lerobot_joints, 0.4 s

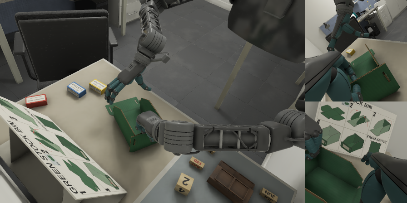R joints 17 56 -37 125 24 -66 70, 493 -221 902, 9 23 -97, 98 -20 4, 96, tips 14 -36 107, 21 129 107, 4 131 108, -13 131 104. L joints 50 6 -50 62 83 -74 -69, 546 -78 885, -3 -19 -98, 21 96 -19, 0, tips 17 -33 107, 20 -48 106, 6 -45 63, -10 -43 56. Torso joints 375. Base. Camera 897 191 1503, -55 -42 -72, -70 70 13
{"right_j1.pos": 16.8, "right_j2.pos": 56.4, "right_j3.pos": -37.4, "right_j4.pos": 124.7, "right_j5.pos": 24.2, "right_j6.pos": -66.0, "right_j7.pos": 70.2, "right_grip.pos": 100, "right_thumb_x.pos": 14.5, "right_thumb_y.pos": -36.4, "right_thumb_z.pos": 106.5, "right_index_x.pos": 21.3, "right_index_y.pos": 129.2, "right_index_z.pos": 107.2, "right_middle_x.pos": 4.1, "right_middle_y.pos": 130.7, "right_middle_z.pos": 108.2, "right_ring_x.pos": -12.8, "right_ring_y.pos": 130.8, "right_ring_z.pos": 104.3, "left_j1.pos": 49.7, "left_j2.pos": 6.1, "left_j3.pos": -50.2, "left_j4.pos": 61.6, "left_j5.pos": 82.9, "left_j6.pos": -73.7, "left_j7.pos": -68.9, "left_grip.pos": 0, "left_thumb_x.pos": 17.4, "left_thumb_y.pos": -33.5, "left_thumb_z.pos": 107.2, "left_index_x.pos": 19.8, "left_index_y.pos": -47.8, "left_index_z.pos": 106.2, "left_middle_x.pos": 6.4, "left_middle_y.pos": -44.7, "left_middle_z.pos": 62.6, "left_ring_x.pos": -9.9, "left_ring_y.pos": -42.6, "left_ring_z.pos": 56.1, "t1.pos": 375.1, "forward.pos": 0.0, "left.pos": 0.0, "turn_left.pos": 0.0}

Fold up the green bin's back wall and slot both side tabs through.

{"right_j1.pos": 14.4, "right_j2.pos": 64.4, "right_j3.pos": -34.6, "right_j4.pos": 124.8, "right_j5.pos": 32.4, "right_j6.pos": -58.2, "right_j7.pos": 64.8, "right_grip.pos": 100, "right_thumb_x.pos": 15.4, "right_thumb_y.pos": -36.5, "right_thumb_z.pos": 106.5, "right_index_x.pos": 21.5, "right_index_y.pos": 129.3, "right_index_z.pos": 107.1, "right_middle_x.pos": 3.8, "right_middle_y.pos": 130.4, "right_middle_z.pos": 107.6, "right_ring_x.pos": -12.8, "right_ring_y.pos": 129.7, "right_ring_z.pos": 104.8, "left_j1.pos": 49.2, "left_j2.pos": 5.9, "left_j3.pos": -50.3, "left_j4.pos": 61.0, "left_j5.pos": 83.0, "left_j6.pos": -73.4, "left_j7.pos": -69.5, "left_grip.pos": 0, "left_thumb_x.pos": 18.4, "left_thumb_y.pos": -48.5, "left_thumb_z.pos": 96.2, "left_index_x.pos": 23.8, "left_index_y.pos": -30.8, "left_index_z.pos": 92.2, "left_middle_x.pos": 6.4, "left_middle_y.pos": -44.7, "left_middle_z.pos": 62.5, "left_ring_x.pos": -10.6, "left_ring_y.pos": -42.2, "left_ring_z.pos": 55.8, "t1.pos": 374.7, "forward.pos": -0.2, "left.pos": 0.0, "turn_left.pos": 0.0}
